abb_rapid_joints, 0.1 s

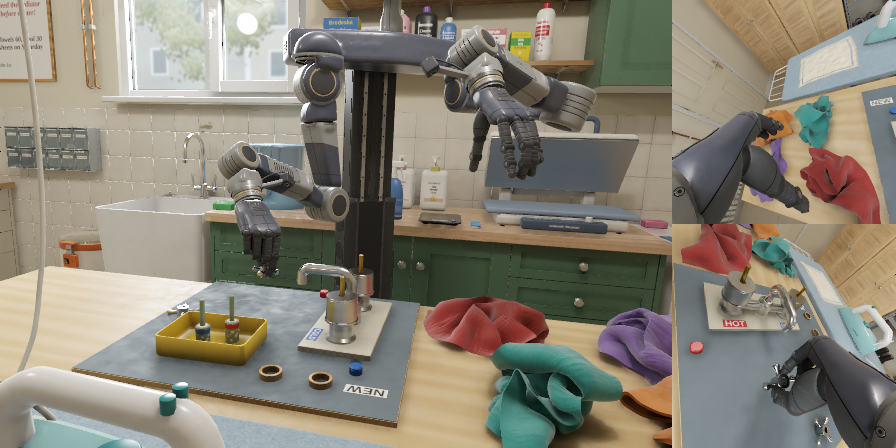R joints 88 -4 -31 112 34 -95 -66, 323 -368 90, 0 0 -100, 96 27 0, 8, tips 15 30 124, 16 61 125, 6 44 66, -10 40 59, -21 40 53. L joints 10 82 -73 86 45 -93 68, 546 -16 309, 0 0 -100, -100 0 0, 96, tips 15 12 123, 21 -106 124, 4 -106 125, -13 -107 122, -28 -104 102. Torso joints 721. Base. Camera 1223 -492 352, -94 28 -18, 28 96 3
T_ROB_R: MoveAbsJ [88.3,-3.5,-30.8,111.7,33.5,-95.1,-66.1], vmax, fine, tool0;
T_ROB_R: g_MoveTo 7.5;
T_ROB_R: Set_thumb [15.2,29.9,124.0];
T_ROB_R: Set_index [15.8,61.0,125.4];
T_ROB_R: Set_middle [6.3,44.0,66.4];
T_ROB_R: Set_ring [-9.8,40.2,58.9];
T_ROB_R: Set_little [-21.3,39.9,53.4];
T_ROB_L: MoveAbsJ [10.1,81.8,-73.3,86.3,45.0,-93.4,67.6], vmax, fine, tool0;
T_ROB_L: g_MoveTo 96.0;
T_ROB_L: Set_thumb [15.0,12.0,123.1];
T_ROB_L: Set_index [21.1,-105.6,124.2];
T_ROB_L: Set_middle [4.0,-106.2,125.3];
T_ROB_L: Set_ring [-12.6,-106.9,121.5];
T_ROB_L: Set_little [-28.2,-104.4,102.2];
Set_torso [720.6];
Set_base [0.0,0.0,0.0];

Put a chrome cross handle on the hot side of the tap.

T_ROB_R: MoveAbsJ [83.2,-6.2,-34.7,118.3,29.6,-94.6,-57.3], vmax, fine, tool0;
T_ROB_R: g_MoveTo 0.0;
T_ROB_R: Set_thumb [17.0,46.5,119.1];
T_ROB_R: Set_index [18.4,45.1,120.1];
T_ROB_R: Set_middle [6.3,44.0,63.4];
T_ROB_R: Set_ring [-9.8,41.0,57.5];
T_ROB_R: Set_little [-21.3,40.9,51.4];
Set_base [0.1,0.0,0.0];
